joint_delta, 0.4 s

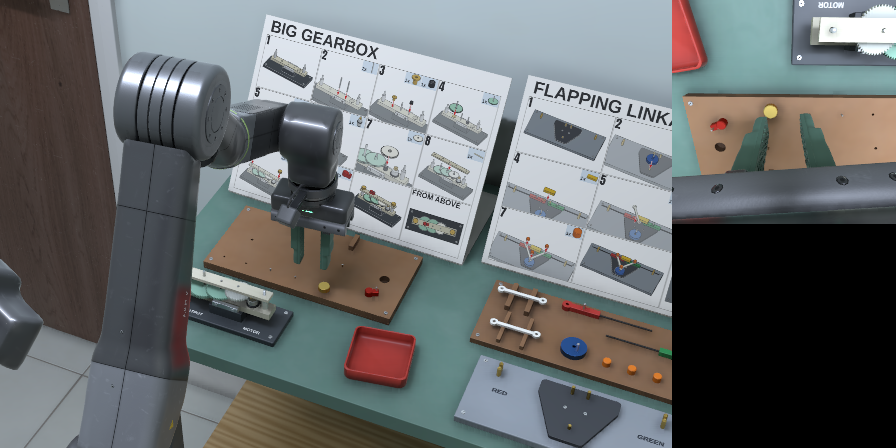R joints -6 38 81 0 61 1, 583 -8 85, 0 0 -100, -9 100 0, 30. Torso joints 380. Base. Camera -545 -489 1195, 71 28 -65, 38 -92 2

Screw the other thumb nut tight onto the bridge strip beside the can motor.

R519528500499468328500 B500500500
